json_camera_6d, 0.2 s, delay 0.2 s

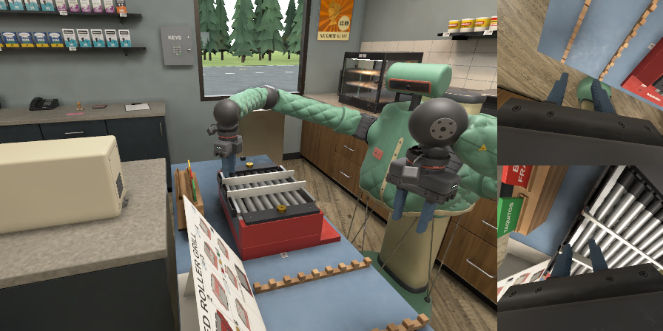R -68 21 953, 1 92 40, 47 -35 81, 30. L 337 115 568, 0 92 40, -50 -35 79, 42. Base. Camera 613, 0 -92 -40
{"right": {"position": [-0.068, 0.021, 0.953], "rotation": [-0.880, -0.182, 0.438, 0.475, -0.351, 0.807], "gripper": 0.030}, "left": {"position": [0.337, 0.115, 0.568], "rotation": [-0.865, 0.203, -0.460, -0.503, -0.345, 0.792], "gripper": 0.042}, "base": [0.000, 0.000, 0.000]}

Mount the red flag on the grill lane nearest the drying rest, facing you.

{"right": {"position": [-0.170, 0.002, 0.960], "rotation": [-0.473, -0.349, 0.809, 0.881, -0.191, 0.432], "gripper": 0.030}, "left": {"position": [0.337, 0.115, 0.568], "rotation": [-0.865, 0.203, -0.460, -0.503, -0.346, 0.792], "gripper": 0.042}, "base": [0.000, 0.000, 0.000]}
